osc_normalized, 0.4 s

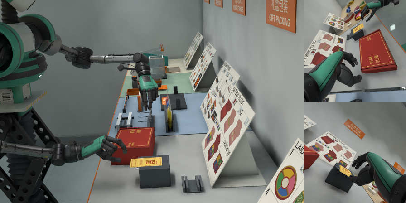R 429 -220 109, 83 6 -55, 55 4 83, 26, tips 15 26 125, 24 67 126, 7 68 125, -10 40 66, -21 39 60. L 494 194 172, 0 0 -100, -33 94 0, 36, tips 15 -21 124, 23 -72 125, 7 -72 126, -10 -40 66, -21 -39 60. Base. Camera 676 -1645 697, -8 96 -26, 100 7 -6

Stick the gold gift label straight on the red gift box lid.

[0.019, -0.006, -0.034, 0.000, 0.000, 0.000, 0.47, 0.000, 0.000, 0.000, 0.000, 0.000, 0.000, 0.000, 0.000, 0.000, 0.000, 0.000, 0.000, 0.000, 0.000, 0.000, 0.000, 0.000, 0.000, 0.000, 0.000, 0.000, 0.25, 0.000, 0.000, 0.000, 0.000, 0.000, 0.000, 0.000, 0.000, 0.000, 0.000, 0.000, 0.000, 0.000, 0.000, 0.000, 0.000, 0.000, 0.000]
